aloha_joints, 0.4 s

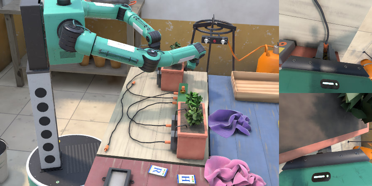R joints 71 12 -74 44 -77 74 -139, 755 -30 64, -11 56 -82, 32 80 50, 0. L joints 76 24 -93 95 70 -78 52, 590 43 48, 12 -4 -99, 36 93 0, 13. Torso joints 660. Base. Camera 49 -1987 1066, 18 85 -50, 98 -20 1
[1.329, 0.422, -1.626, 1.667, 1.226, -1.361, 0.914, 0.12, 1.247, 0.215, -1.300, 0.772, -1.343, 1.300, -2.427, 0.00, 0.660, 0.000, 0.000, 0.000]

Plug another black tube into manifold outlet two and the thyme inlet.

[1.331, 0.428, -1.633, 1.675, 1.218, -1.348, 0.913, 0.24, 1.253, 0.182, -1.290, 0.696, -1.315, 1.352, -2.482, 0.00, 0.661, 0.000, 0.000, 0.000]
